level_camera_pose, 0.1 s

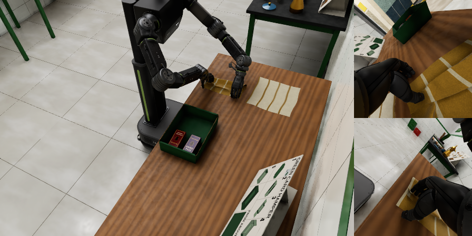R 97 1257 1378, 0 100 0, 51 0 86, 50, tips 12 8 105, 18 71 106, 3 70 105, -10 71 102, -24 73 92. L 267 1258 1282, 0 100 0, 42 0 91, 50, tips 12 -8 104, 18 -70 105, 3 -70 105, -10 -71 102, -23 -73 92. Base. Camera 2075, -5 75 66, 100 7 0
R524814595500600500551500586050t500500500i500500500m500500500r500500500l500500500 L567815571500600500542500591050t500500500i500500500m500500500r500500500l500500500 B500500500

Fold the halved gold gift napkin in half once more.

R524814594500600500551500586050 L567815570500600500542500591050t500499500
